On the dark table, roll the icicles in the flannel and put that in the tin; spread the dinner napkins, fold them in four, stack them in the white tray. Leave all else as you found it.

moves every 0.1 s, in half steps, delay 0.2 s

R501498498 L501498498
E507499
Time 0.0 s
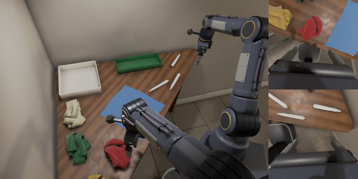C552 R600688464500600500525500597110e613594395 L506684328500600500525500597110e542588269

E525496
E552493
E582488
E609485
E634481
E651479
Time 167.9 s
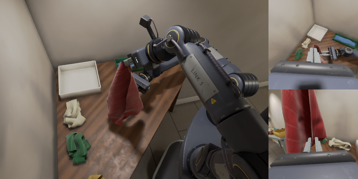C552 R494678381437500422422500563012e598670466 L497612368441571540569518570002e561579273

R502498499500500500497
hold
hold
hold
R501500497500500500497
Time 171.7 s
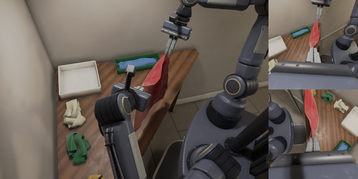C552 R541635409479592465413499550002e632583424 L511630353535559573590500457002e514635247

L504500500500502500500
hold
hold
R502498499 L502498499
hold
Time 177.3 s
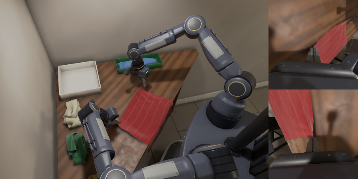C552 R518716429527594478426535558002e573629447 L483716370543585532575447540002e493652284

R449506528508502507500e472532486 L450506530493490499500
R455506526506502506500 L455506526494490501500
R463504521 L462506522
R472502516 L470504517498498501500
R478504515 L478504515
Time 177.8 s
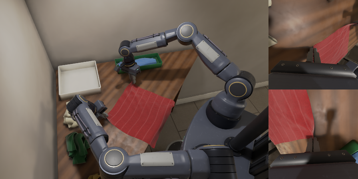C552 R505718436521596483425527561002e567635444 L470718377541586529571449550002e491655297

R479504512 L481502511
R490502506 L490502506
hold
hold
R506496499501500502500 L503494498504504503500
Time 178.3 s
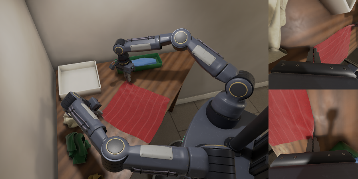C552 R498718440521596483425527561002e562640440 L463719381541586529570450550002e491657306

R507492496501498502500 L507488496509512504500
R510484494498496501500 L513480495515518506500
R514478492498496501500 L517476493517524506500
R517476493498496501500 L517474490518526508500
R517476493498494501500 L517474490520528507500
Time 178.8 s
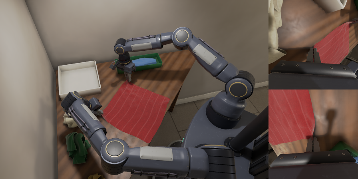C552 R500716439520597483424526559002e564637442 L465716380541586532577449539002e491656301

R516476491498494501500 L517474490520528507500
R517476490498496501500 L520474491520528507500
R519476489497496504500 L523476487518526511500
R521476488497496506500 L524474486520524514500e504498459
R525476488495496507500 L528474484519524517500e505498456
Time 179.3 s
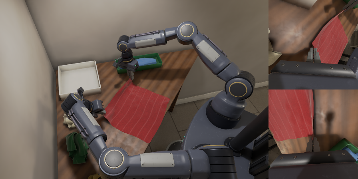C552 R504711437520597483421526556002e568632443 L469710378544583536586450511002e491655295

R527476487495496507500 L531474482518524520500e507494452
R528478484496496509500 L534474483518524520500
R528480484496498509500 L534476483518522520500
R529480486495498507500 L533480481518522520500
R531480485495496507500 L533480481518522520500
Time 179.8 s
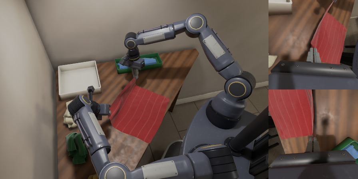C552 R511704433513597480417522551002e579622448 L477703373538583541592468480002e494652279

R531484485496496509500 L533482481518522520500
R531486482500498512500 L538484481518524520500
R533488481507498517500e549464505 L540486477515522522500e517506456
R536488482517498522500e555452496 L544488475514520524500
R539492480521498525500 L545492477514520524500
